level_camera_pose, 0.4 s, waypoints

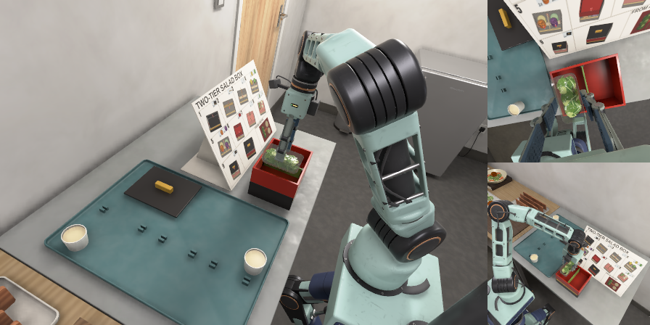R 176 484 652, -5 99 -9, 41 11 91, 54. Base. Camera 663, 8 64 76, 99 -12 0
R544621413495599491541511591054 B500500500

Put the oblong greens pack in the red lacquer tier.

R545621414495600491541510591045
